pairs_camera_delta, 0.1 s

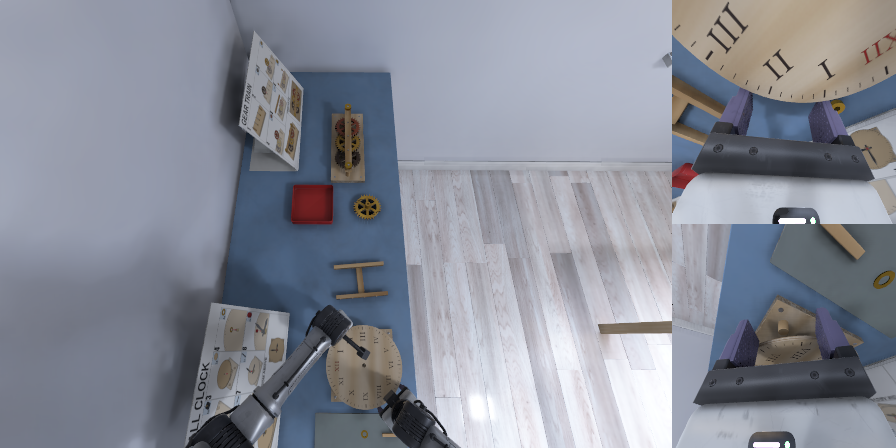R 162 495 802, -5 29 95, -76 61 -23, 71. L 1 322 868, 6 42 90, -76 61 -23, 71. Base. Head 0 69. Camera 983, 0 -36 -93

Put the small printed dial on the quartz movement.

R: position x=-4 y=-4 z=+1 rotation rx=+0.7 ry=-0.7 rz=-0.1 grip=-1 | L: position x=+5 y=+4 z=-1 rotation rx=-0.6 ry=+0.4 rz=-0.5 grip=-1 | base forward=+0 left=+0 turn_left=+0.0
